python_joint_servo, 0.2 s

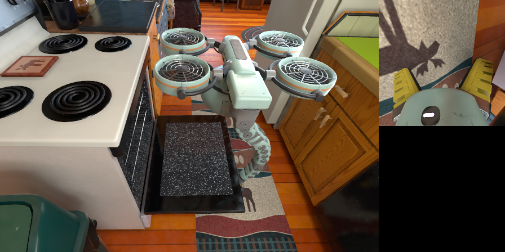R joints 89 -15 0 11 1 10 89, 244 75 126, 0 -48 -88, 0 -88 48, 87. Torso joints 171. Camera 862 -261 1365, -69 3 -73, 2 100 3
arm.servo_j([1.552, -0.258, -0.004, 0.193, 0.025, 0.167, 1.558])
arm.gripper.move(0.087)
torso.move(0.171)

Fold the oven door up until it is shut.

arm.servo_j([1.575, -0.255, 0.002, 0.189, -0.006, 0.170, 1.578])
torso.move(0.176)
